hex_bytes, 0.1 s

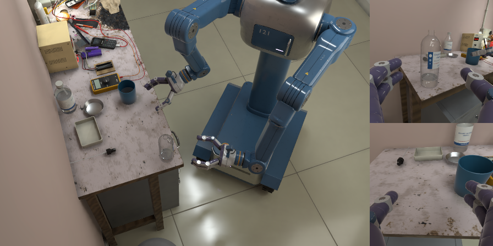R -124 1411 1031, -83 42 -35, -39 0 92, 104, tips 0 -61 146, 12 60 147, -12 60 147. L 61 1403 769, -98 -6 20, 20 0 98, 90, tips 0 54 145, 12 -53 146, -12 -53 146. Camera 1507, 1 84 54, 100 -1 0

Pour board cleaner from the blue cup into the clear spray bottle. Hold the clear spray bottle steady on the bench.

7FA8BE83A7587FC8572B98008008008008008008008008007FB7FA866800800800493800800800800800800800800800
